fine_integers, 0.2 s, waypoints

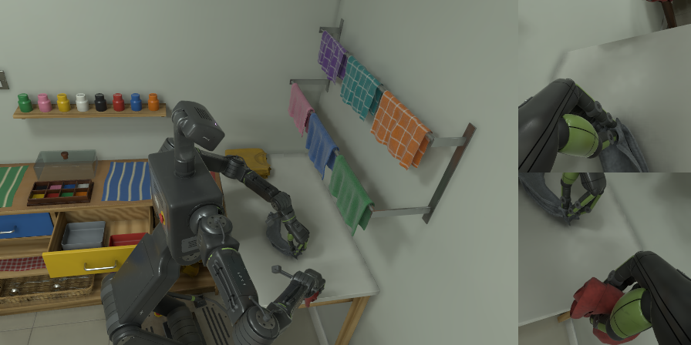R 355 -325 246, 8 4 -100, 84 54 9, 14, tips 14 26 125, 22 54 126, 4 56 126, -13 49 122, -28 50 109. L 439 -121 203, 1 -4 -100, -46 89 -4, 0, tips 15 -38 125, 22 -51 126, 3 -50 126, -13 -47 122, -27 -49 110. Base. Camera -252 -944 1383, 40 69 -60, 90 -43 10
35458,-32549,24574,14764,27195,1169,1405,1351,2573,12464,2151,5386,12612,371,5569,12556,-1285,4890,12225,-2779,4962,10922,43887,-12088,20269,-7429,30517,-646,0,1475,-3776,12466,2195,-5148,12604,305,-5014,12593,-1268,-4737,12182,-2706,-4933,10960,0,0,0

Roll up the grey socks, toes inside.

35452,-32538,24612,14774,27190,1169,97,1492,2969,12369,2111,5196,12549,380,5421,12490,-1226,4939,12177,-2759,5046,10921,43891,-12119,20304,-7427,30518,-641,0,1742,-6076,11557,1975,-3664,11981,420,-4329,12247,-1268,-4731,12183,-2705,-4928,10960,-79,-26,-4
